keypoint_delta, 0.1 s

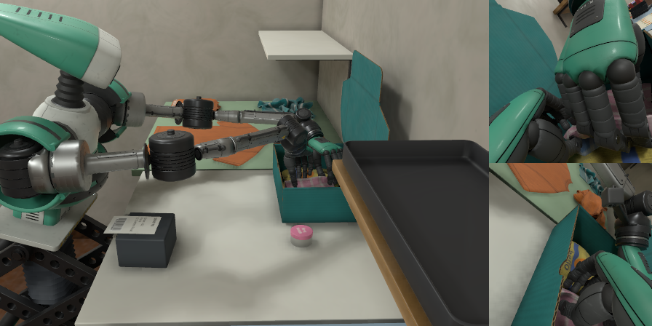R 145 568 1191, 13 99 2, 14 -3 99, 19, tips 15 31 124, 21 65 126, 4 64 125, -12 65 122, -28 66 109. L 240 570 1194, 14 89 -44, -42 45 79, 18, tips 15 -31 124, 21 -64 125, 4 -64 125, -12 -61 122, -28 -64 110. Base. Camera 1418, 0 40 92, 100 0 0

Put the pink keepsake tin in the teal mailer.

R500500501500499496501499505t500498501i501501500m500500501r499500500l500501500 L500500501498501504502497497t500503501i500499500m501499500r499497499l501497500 B500500500
